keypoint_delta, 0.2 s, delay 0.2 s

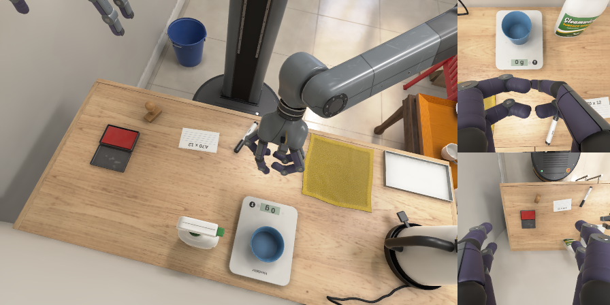R -251 325 411, 0 100 0, 97 0 -23, 151, tips 22 -87 176, 22 87 176, -22 87 176, -22 -87 176. L 146 631 228, -11 91 -41, -96 0 27, 0, tips 0 0 177, 22 -13 130, -22 -14 130, -22 13 130. Camera 1625, 6 92 40, 100 -7 0

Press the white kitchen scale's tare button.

R500500500r500500500 L499500500486500504517500495t506526507i500489525m500489525r500511524
